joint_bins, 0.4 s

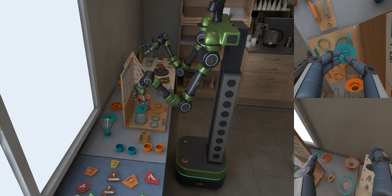R joints 23 22 127 82 -103 71, 597 -219 397, 85 39 -34, 42 -91 0, 126, tips 0 -75 146, 12 74 147, -12 74 147. L joints 17 16 123 24 -104 155, 526 312 190, 0 0 -100, 93 -36 0, 5, tips 0 10 144, 12 -13 146, -12 -11 145. Torso joints 573. Base. Camera 248 1663 1075, 14 -84 -52, -99 -16 -1

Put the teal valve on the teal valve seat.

128 128 128 128 128 128 255 128 128 128 128 128 128 128 128 128 122 128 127 129 129 127 0 128 128 128 128 128 128 128 128 128 128 128 128 128
